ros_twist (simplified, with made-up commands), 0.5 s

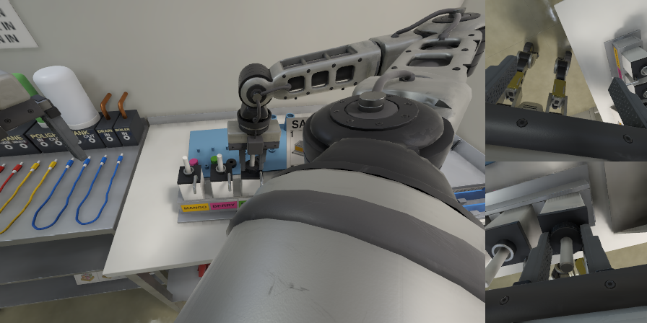R 232 -388 163, 0 0 -100, -84 -55 0, 34. L 396 -78 335, 0 0 -100, 0 -100 0, 110. Base. Head -61 46. Camera 80 -70 535, 34 -61 -72, -87 -49 0

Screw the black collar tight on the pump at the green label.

right_twist: {linear: {x: -0.001, y: 0.001, z: -0.001}, angular: {x: 0.01, y: -0.01, z: -0.24}}
right_gripper: {position: 0.044}
left_twist: {linear: {x: 0.000, y: 0.000, z: 0.000}, angular: {x: 0.00, y: 0.00, z: 0.00}}
left_gripper: {position: 0.110}
cmd_vel: {linear: {x: 0.000, y: 0.000}, angular: {z: 0.000}}
head: {pan: 0.00, tilt: 0.00}
